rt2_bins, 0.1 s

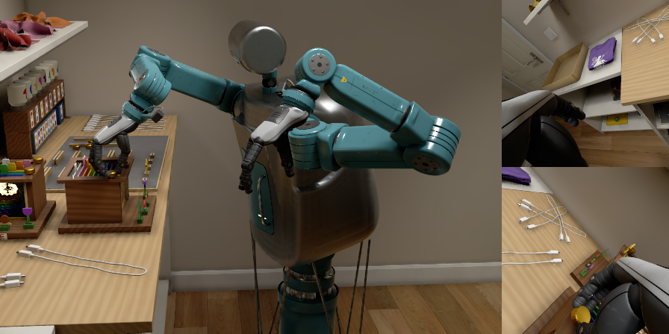R 537 48 153, 0 0 -100, 100 -8 0, 13, tips 4 34 122, 24 59 124, 5 65 125. L 297 470 245, 0 0 -100, -91 -42 0, 96, tips 15 12 123, 21 -106 124, 4 -106 125. Base. Camera 705 1598 638, -30 -91 -30, -95 31 1

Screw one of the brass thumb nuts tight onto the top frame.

0 128 128 128 128 128 116 255 123 121 132 128 131 129 128 133 131 128 128 128 128 128 128 0 128 128 128 128 128 128 128 128 128 128 128 128
